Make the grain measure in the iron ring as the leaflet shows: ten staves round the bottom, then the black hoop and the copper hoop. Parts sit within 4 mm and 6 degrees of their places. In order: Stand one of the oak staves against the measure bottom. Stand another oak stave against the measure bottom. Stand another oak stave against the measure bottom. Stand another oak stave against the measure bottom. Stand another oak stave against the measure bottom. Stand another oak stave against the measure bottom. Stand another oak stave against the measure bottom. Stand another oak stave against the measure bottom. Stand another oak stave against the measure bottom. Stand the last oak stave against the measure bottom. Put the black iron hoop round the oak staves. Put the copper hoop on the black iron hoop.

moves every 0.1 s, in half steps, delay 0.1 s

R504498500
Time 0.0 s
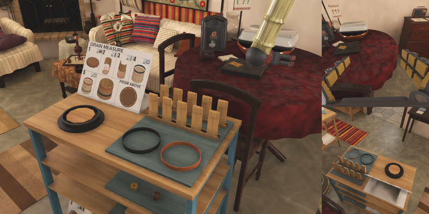C531 R631621559557531576581498441132e626500495

B500502500
B501506498
R502496500 B502511497
B503517495
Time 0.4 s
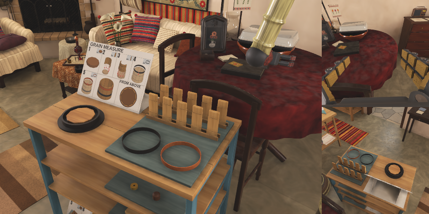C531 R631621558557531576580498441132e626500494

B504524493
B506530491
B507536490
B507541488
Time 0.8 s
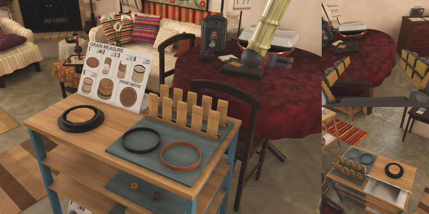C531 R626621552558531575579498439132e620500489

B508547487
B509552485
B511556484
B511560483
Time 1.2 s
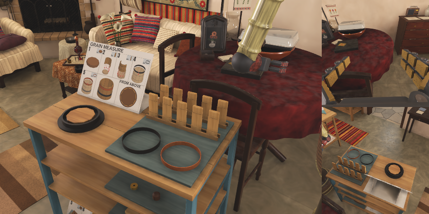C531 R616621540561531573577498436132e609500479

B512564482
B512568481
B513571480
B514573479
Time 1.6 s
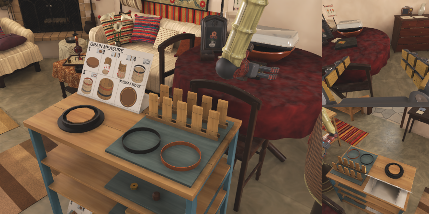C531 R602621526565531570574498432132e593500465

B515575478
R502498502 B515577478
B515578478
B515578478
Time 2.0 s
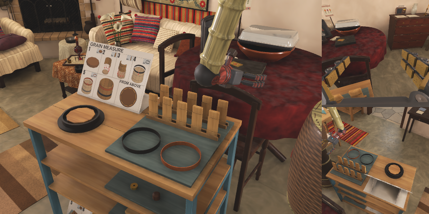C531 R585621510569531565569498428132e572500450

B515579478
B515579477
B515578477
B514576478
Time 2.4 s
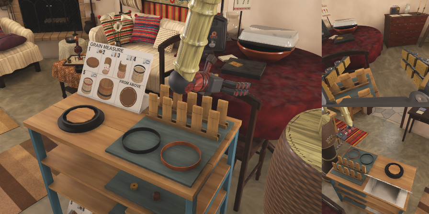C531 R566621494573531561565498424132e550500435

B514574479
B513572480
B513569480
B512566481
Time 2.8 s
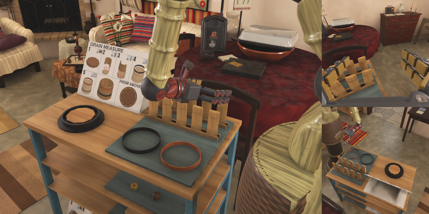C531 R548621480576531557560498420132e528500422

B512562482
B511558484
B510554485
B509549486
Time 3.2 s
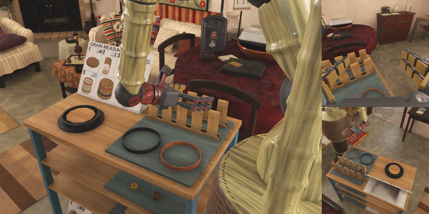C531 R532621470579531553556498417132e509500413

B508544487
B507539489
B506533491
B505527492
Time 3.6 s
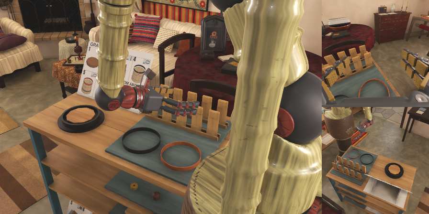C531 R521621463581531550553498415132e495500406

B504521494
B502515496
B501509497
B501505498
